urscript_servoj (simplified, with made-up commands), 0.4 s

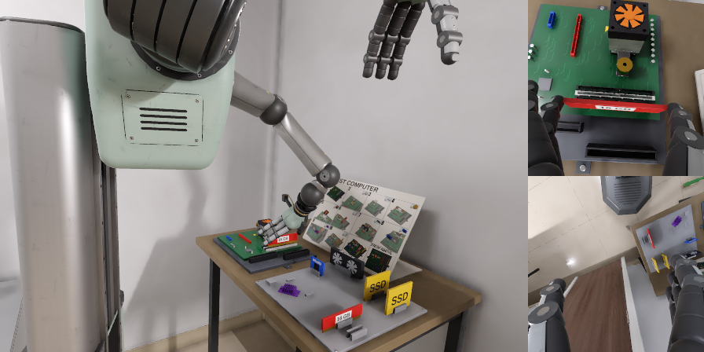R joints 157 31 -116 120 -74 54 83, 385 -143 574, 0 0 -100, 0 100 0, 126, tips 0 -75 145, 23 74 147, 0 74 147, -23 74 147. L joints 78 45 -125 85 -80 -22 -21, 405 499 68, -21 57 -80, 94 35 0, 126, tips 0 75 145, 23 -95 135, 0 -73 147, -23 -94 135. Torso joints 904. Base. Camera 91 -561 482, 21 96 -18, 98 -20 5
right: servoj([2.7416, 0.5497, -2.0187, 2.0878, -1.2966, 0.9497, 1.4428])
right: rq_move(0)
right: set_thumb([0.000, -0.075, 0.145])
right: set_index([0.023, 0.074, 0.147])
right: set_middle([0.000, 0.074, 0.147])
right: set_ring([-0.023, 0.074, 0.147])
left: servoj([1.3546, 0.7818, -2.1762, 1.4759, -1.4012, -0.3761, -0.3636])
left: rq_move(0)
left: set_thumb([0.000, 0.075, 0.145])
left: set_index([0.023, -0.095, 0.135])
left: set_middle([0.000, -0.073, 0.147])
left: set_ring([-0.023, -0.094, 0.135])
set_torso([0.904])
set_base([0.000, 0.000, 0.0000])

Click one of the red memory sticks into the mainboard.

left: servoj([1.3515, 0.7864, -2.1782, 1.4706, -1.3934, -0.3788, -0.3726])
left: rq_move(20)
left: set_thumb([0.000, 0.073, 0.146])
left: set_index([0.023, -0.094, 0.136])
left: set_middle([0.000, -0.070, 0.148])
